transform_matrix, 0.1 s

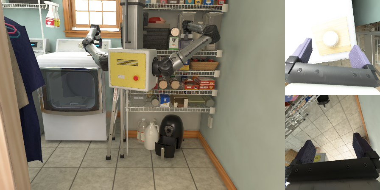R 441 -292 1117, 0 0 -100, 0 -100 0, 94. L 575 671 1110, 39 18 -90, -2 -98 -20, 94. Base. Camera -1324 -584 1201, 90 34 -28, 36 -93 2
right matrix: 1.000 -0.001 0.002 0.441 -0.001 -1.000 0.000 -0.292 0.002 0.000 -1.000 1.117; gripper: 0.094
left matrix: 0.922 -0.018 0.388 0.575 -0.096 -0.979 0.182 0.671 0.376 -0.205 -0.904 1.110; gripper: 0.094
base: 0.000 0.000 0.000

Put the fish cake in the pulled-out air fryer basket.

right matrix: 1.000 0.000 0.002 0.441 0.000 -1.000 0.000 -0.292 0.002 0.000 -1.000 1.117
left matrix: 0.898 0.227 0.376 0.576 0.165 -0.968 0.190 0.688 0.407 -0.108 -0.907 1.102
